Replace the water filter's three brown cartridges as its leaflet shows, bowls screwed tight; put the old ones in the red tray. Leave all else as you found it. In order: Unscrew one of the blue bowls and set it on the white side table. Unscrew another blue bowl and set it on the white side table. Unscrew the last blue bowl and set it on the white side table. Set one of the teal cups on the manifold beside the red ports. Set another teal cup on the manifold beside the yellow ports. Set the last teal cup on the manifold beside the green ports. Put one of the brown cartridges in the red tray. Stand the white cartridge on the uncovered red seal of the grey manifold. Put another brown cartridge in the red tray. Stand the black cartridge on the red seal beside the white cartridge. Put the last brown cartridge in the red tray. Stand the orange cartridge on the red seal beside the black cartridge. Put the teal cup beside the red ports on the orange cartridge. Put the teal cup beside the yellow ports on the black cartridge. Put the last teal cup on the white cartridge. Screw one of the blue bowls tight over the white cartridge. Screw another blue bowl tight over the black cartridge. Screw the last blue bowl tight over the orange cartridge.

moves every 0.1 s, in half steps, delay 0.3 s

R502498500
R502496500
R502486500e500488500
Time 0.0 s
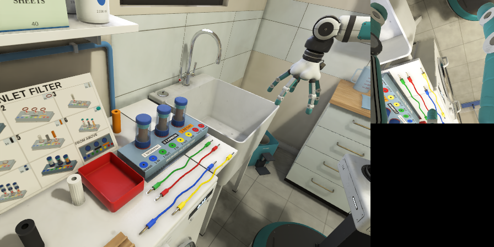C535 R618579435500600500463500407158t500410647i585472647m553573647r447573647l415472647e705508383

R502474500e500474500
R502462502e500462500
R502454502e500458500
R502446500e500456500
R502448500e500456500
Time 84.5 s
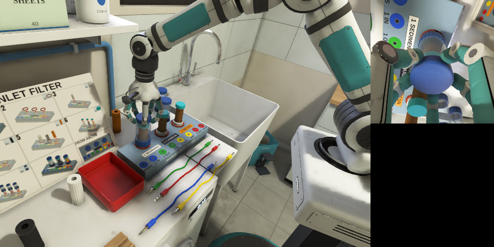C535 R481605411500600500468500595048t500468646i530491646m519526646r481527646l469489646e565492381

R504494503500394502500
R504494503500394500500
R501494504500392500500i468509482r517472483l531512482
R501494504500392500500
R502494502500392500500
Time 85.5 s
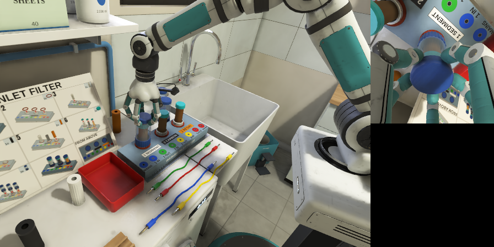C535 R482605411500600500420500439048t500468646i530491646m519526646r481527646l469489646e565492381

R502494502498392500500t500514494i481505491m489485492r510483492l518507491
R502494502498392500500t500501500i498501500m499498500r501498500l502501500
R502494502500392502500t500499500i501500500m501500500r500501500l499500500
R502496500500392502500
R502496500500406500500t500499499i500499499m500500499r500500499
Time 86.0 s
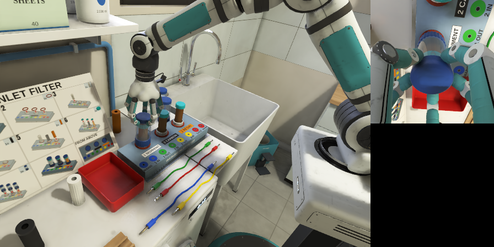C535 R482605411501600500517500401049t500468646i530491646m519526646r481527646l469489646e565492381

R502498500500446500500l500500499
R504498501500482500500t500496500i503498500m502502500r498503500l496499500
Rt500492500i509496500m505506500r495506500l491497500
Rt500492500i509496500m506507500r494506500
Rt500495500i506498500m503505500r497503500l495499500
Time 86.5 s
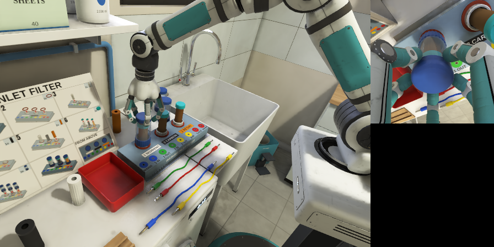C535 R481604411500600500584500446054t500466646i533490647m520529646r480530646l467489646e565492381

Rm501502500l499500500
R502498500500514500500
R502498500500552500500
R502498500500586500500
R504498501500602500500
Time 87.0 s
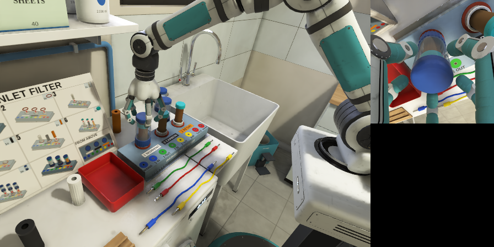C535 R481604411500600500585500447070t500458646i541487647m525535646r475535646l459487647e565492381

R504498501500606500500
R504498501500606500500
R502498500500606500500
R502498500500604500500
R502498500500604500500
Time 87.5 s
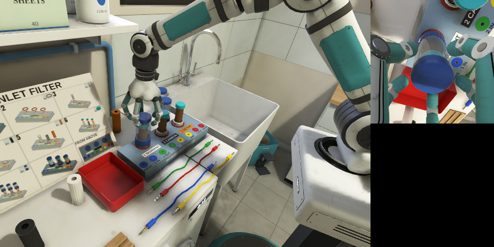C535 R482604411500600500527500404070t500458646i541487647m525535646r475535646l459487647e565492381

R504498501500606500500
R502498502500606500500
R502498502500604500500
R502498500500604500500
R504498501500606500500
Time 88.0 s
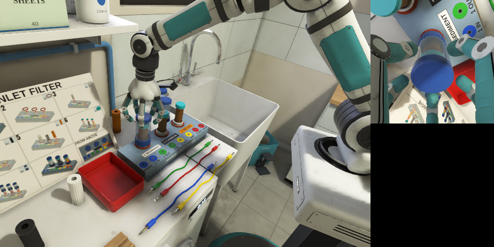C535 R482604411500600500435500424070t500458646i541487647m525535646r475535646l459487647e565491381

R504498501500606500500
R502498500500604500500
R502498500500604500500
R502498500500606500500
R504498501500606500500
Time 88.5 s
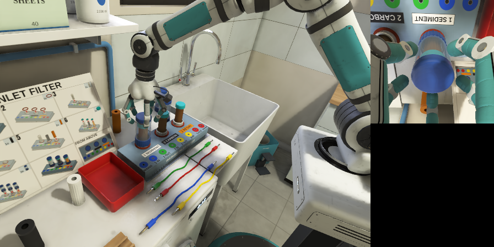C535 R482604411500600500401500511070t500458646i541487647m525535646r475535646l459487647e565491381

R504498501500604500500
R504498503500604500500
R502498502500606500500
R502498500500606500500
R502498500500606500500
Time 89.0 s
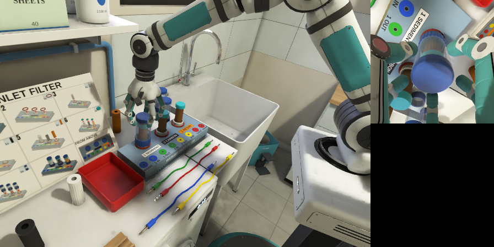C535 R482604411500600500453500588070t500458646i541487647m525535646r475535646l459487647e565492381

R504498501500604500500
R504498501502604500500
R504498501502606500500
R502498500500606502500
R502498500500604502500t500502500i498501500m499498500r501499500l502501500
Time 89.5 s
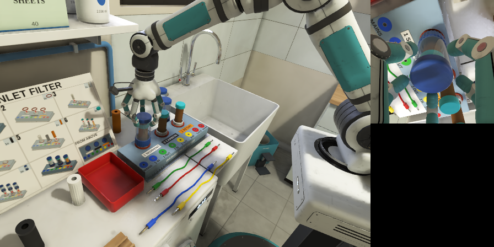C535 R481604411501600500547500588070t500458646i541487647m525535646r475535646l459487647e565492381

R502498500500604500500t500505500i494502500m497495500r503496500l505502500
R502498500500580500500t500508500i491503500m495493500r505493500l508503500
R502498500500502500500t500510500i489503500m494491500r506491500l510503500
R504496501500428500500t500506498i491503497m495493497r505493497l509503497
R504496501500396500500t500499500i499500500m500499500r500500501l501500500
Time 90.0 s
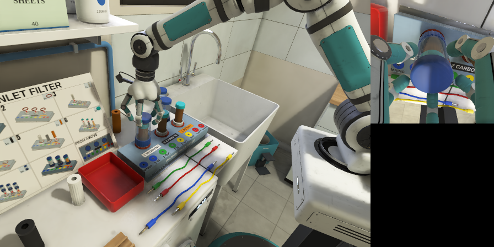C535 R481604411500600500599500511066t500460646i539487647m524533646r476534646l461488647e565492381

R504496501500392500500t500510496i486504494m492488494r508489495l514505494
R502496502500392500500t500522491i470510485m482475486r518476486l529510485
R502496502500392500500t500532482i458514471m475465472r526466472l541514472
R504494503500392502500
R504494503500394502500m477466473
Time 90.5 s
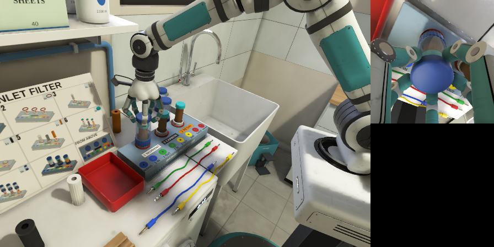C535 R481604411500600500581500558051t500466646i532490646m520527646r480527646l468489646e565492381

R504494503500394500500t500530483r525467473
R504494503500392500500m477465473
R502494502500392500500
R502494502500392500500
R502494502500392500500
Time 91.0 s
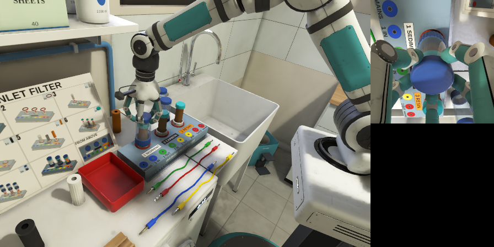C535 R481604411500600500496500600048t500468645i530490646m518527645r481526645l470490645e566491381

R502494502500392500500
R502494502500394500500
R502494502500394500500
R502494502500392500500
R502494502500392500500
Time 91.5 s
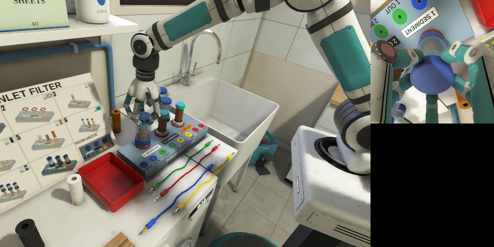C535 R482604411500600500414500551048t500468645i530490646m518526645r481526645l470490645e566491381

R502494502500392500500
R502494502500392500500
R502494502500392500500m478464473
R502494502500394500500
R502494502500394500500
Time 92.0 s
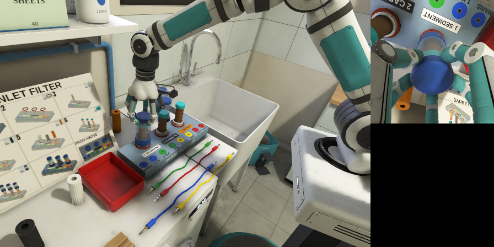C535 R482604411500600500410500456048t500468645i530490646m518526645r481526645l470490645e565491381

R502494500500392502500
R502494500500392502500t500523489i468512481m482472482r519474482l531510482
R504494501500392500500t500508497i488505496m493489496r507490496l512504496
R504494501500392500500t500499500i500500501m500500501r500500501l501500500
R504494501500392502500i500499500m501500500r500501500l500500499
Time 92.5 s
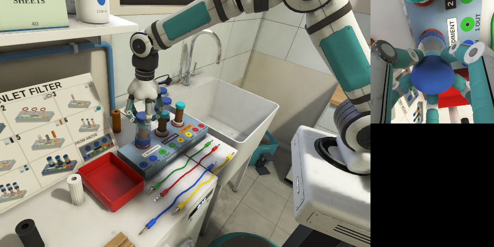C535 R481604411501600499478500402048t500469645i530490646m519526645r481526645l470491645e565492381

R504496503500396502500i500500499m500500499r500500499l500500499
R502498502500428500500t500500499i500500499m500500499r500500499l500500499
R502498500500470500500t500498499i502499499m501501499r499501499l499500499
Rt500493500i508497500m505505500r497505500l494498500
R504496501t500491501i509497500m506507500r495507500l491497500
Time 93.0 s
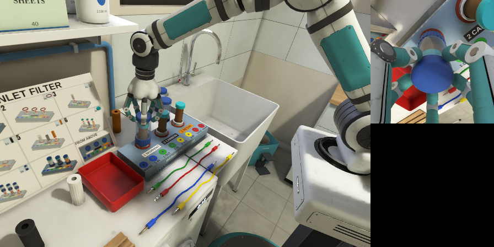C535 R481603411500600500570500429053t500466646i532489647m520528647r480528647l467489646e566491381

Rt500494501i506498500m504505500r496505500l493498501
Rm502502500r498503500l497499501
R502500500500516500500
R502498500500558500500
R504498501500592500500
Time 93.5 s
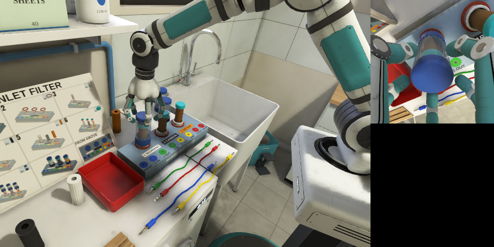C535 R481603411500600500584500446068t500458646i540486646m525534646r475534646l460487646e566491381

R504498501500604500500
R502498500500606500500
R502498502500608500500
R502498502500608500500
R504498501500608500500
